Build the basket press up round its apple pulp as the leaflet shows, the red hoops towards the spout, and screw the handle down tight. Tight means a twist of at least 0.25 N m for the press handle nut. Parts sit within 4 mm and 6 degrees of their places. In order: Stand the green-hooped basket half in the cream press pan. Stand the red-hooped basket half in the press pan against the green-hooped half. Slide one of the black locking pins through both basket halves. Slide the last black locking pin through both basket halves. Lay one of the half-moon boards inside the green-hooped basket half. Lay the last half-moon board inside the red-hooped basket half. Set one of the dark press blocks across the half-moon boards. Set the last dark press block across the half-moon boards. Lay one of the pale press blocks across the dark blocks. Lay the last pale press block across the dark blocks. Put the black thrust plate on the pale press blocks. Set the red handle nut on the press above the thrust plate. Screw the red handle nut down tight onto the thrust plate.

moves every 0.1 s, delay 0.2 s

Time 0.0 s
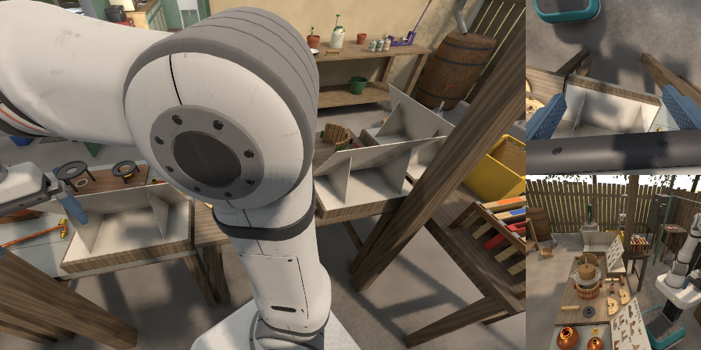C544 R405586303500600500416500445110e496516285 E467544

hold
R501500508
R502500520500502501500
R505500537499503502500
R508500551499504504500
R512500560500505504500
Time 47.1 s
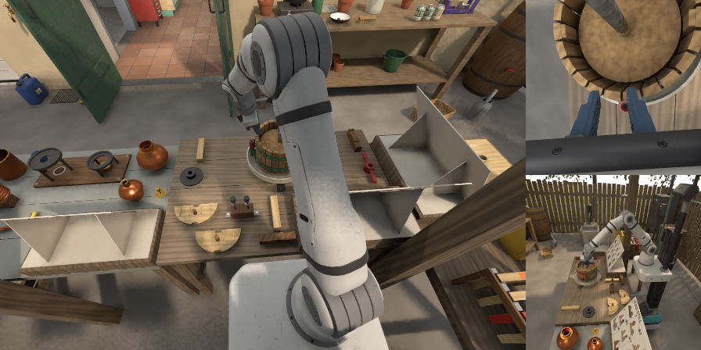C553 R492647412519594528514526404029e510532327 E495553

R493496436492496515500
R501497435486497514500
R506502435482496515500
R507510437480496517500
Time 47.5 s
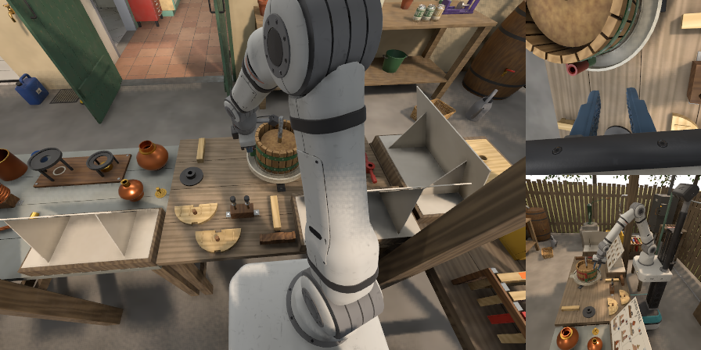C553 R487645386498597525514525404029e517521311 E495553

R506522447482496518500
R503534462486496517500
R501537478491497514500
R500531490495498510500
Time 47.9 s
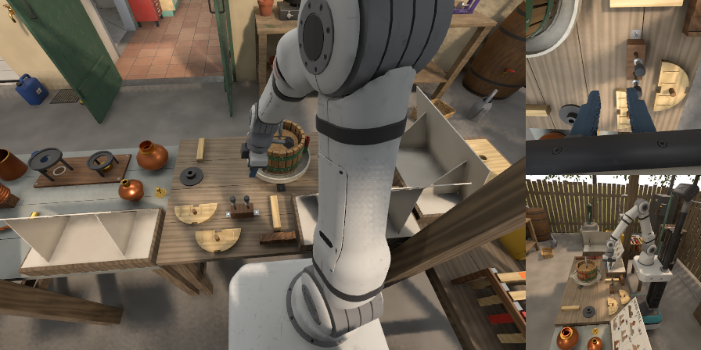C553 R490651362475597500515504401029e522520311 E495553

R500519496498499506500
R500508499
hold
hold
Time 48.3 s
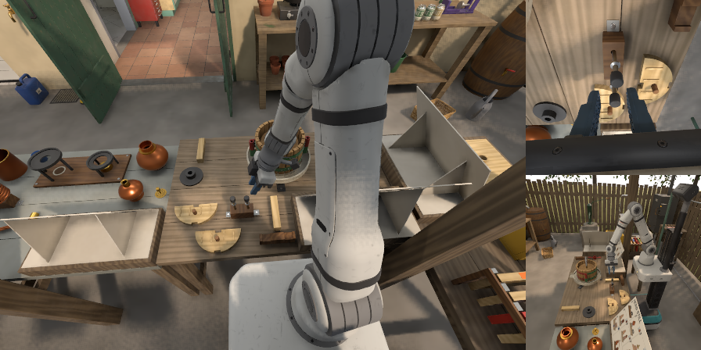C553 R490662358463593493517499402029e523525320 E495553

R494510497501500499506
R488521494502500499500
R487527494502500499500
R489526497501500499500
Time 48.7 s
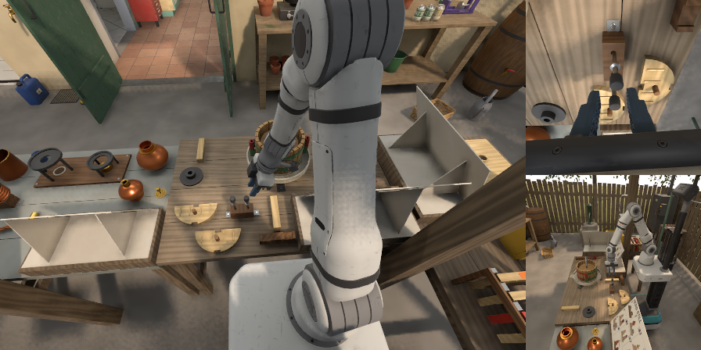C553 R488666357464593494517501402030e520527323 E495553

R492521498
R494515499
R497508500
hold
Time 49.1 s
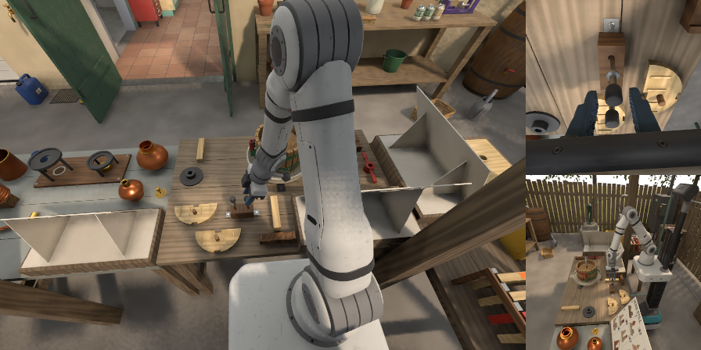C553 R484676355465594495518501402035e515532329 E495553

hold
hold
R500500499500500500465
hold
hold
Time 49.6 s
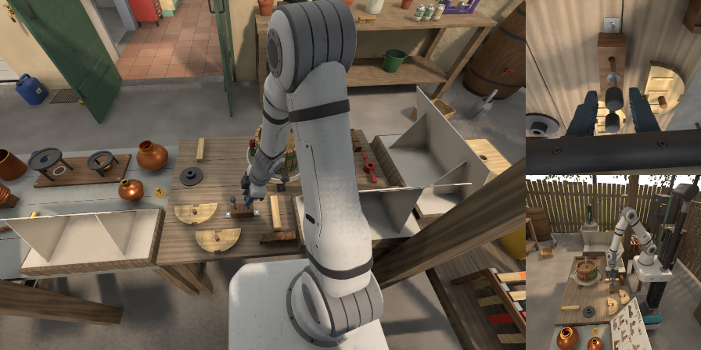C553 R484676356465594495517501402034e515533330 E495553

hold
hold
hold
R500493500
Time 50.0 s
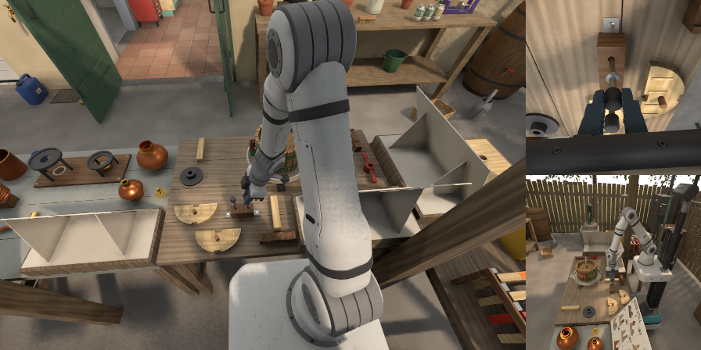C553 R484676356465594495518501402018e515533330 E495553

R500482500
R500472499
R499468499
R503467501
R510469505500502500500
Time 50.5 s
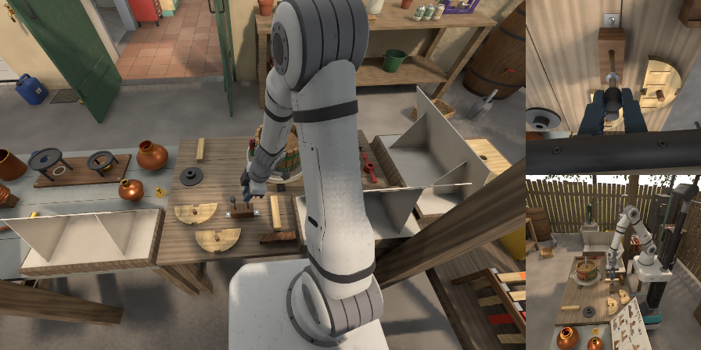C553 R484668355465594495517502402018e517527322 E495553

R522471511500504500500
R535472518499506500500
R543471523499507500500
R546471526500508500500
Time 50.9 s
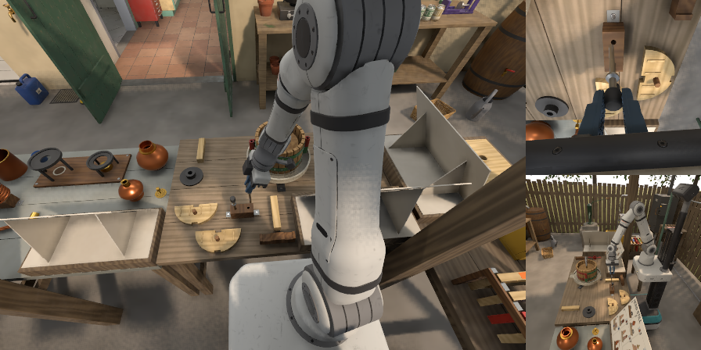C553 R490655359465594497514502401018e525521313 E495553

R545471528500508500500
R544471529500509500500
R543471531500509500500
R542471533500509500500
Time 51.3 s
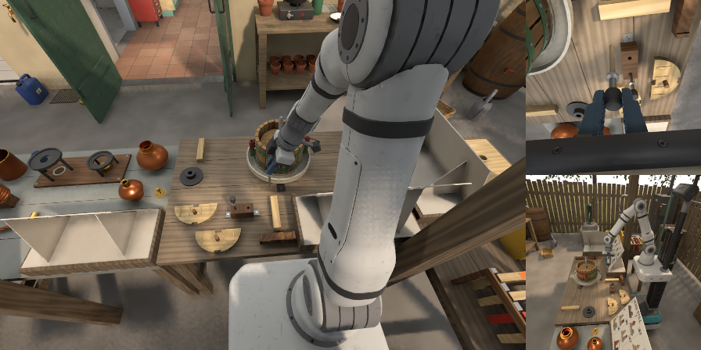C553 R509643370464593500502501400018e534518308 E495553

R539471535500508500500
R537471537500508500500
R534470540500508500500
R531470543500509500500
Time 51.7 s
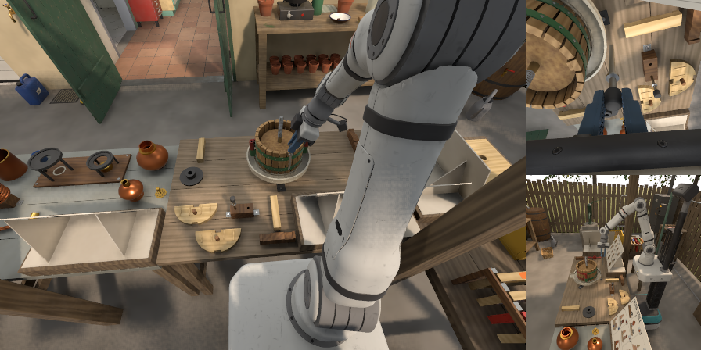C553 R524633382464593504491501400018e538518308 E495553

R527472546500509500500
R524474548500509500500
R523480549500509501500
R522490548500510501500
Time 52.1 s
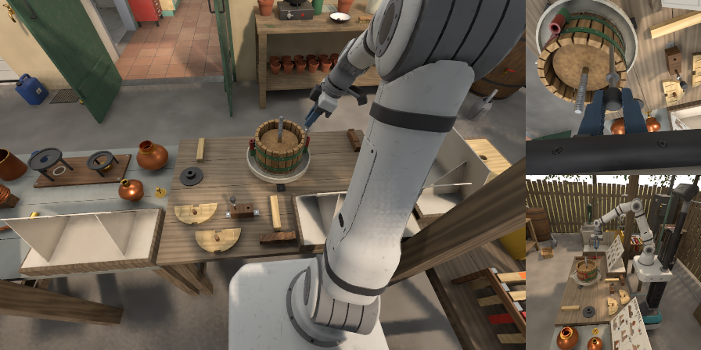C553 R537620400464593508479500402018e543521314 E495553

R518507540500511501500
R512525527501510500500
R505534514501508500500
R499534504501505500500
